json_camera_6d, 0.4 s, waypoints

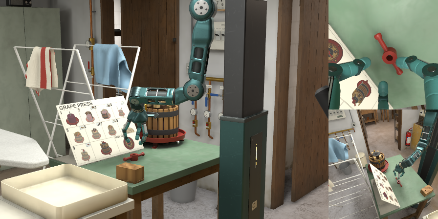R -136 142 2177, -12 96 26, -19 24 -95, 50, tips 0 -33 152, 29 17 152, -29 16 152. Base. Camera 621, 0 -98 -18
{"arm": {"position": [-0.136, 0.142, 2.177], "rotation": [0.975, 0.160, -0.154, -0.189, 0.239, -0.953], "gripper": 0.050, "thumb": [0.000, -0.033, 0.152], "index": [0.029, 0.017, 0.152], "middle": [-0.029, 0.016, 0.152]}, "base": [0.000, 0.000, 0.000]}

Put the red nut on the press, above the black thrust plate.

{"arm": {"position": [-0.143, 0.180, 2.173], "rotation": [0.984, 0.034, -0.174, -0.177, 0.175, -0.968], "gripper": 0.050, "thumb": [0.000, -0.033, 0.152], "index": [0.029, 0.017, 0.152], "middle": [-0.029, 0.016, 0.152]}, "base": [0.000, 0.000, 0.000]}
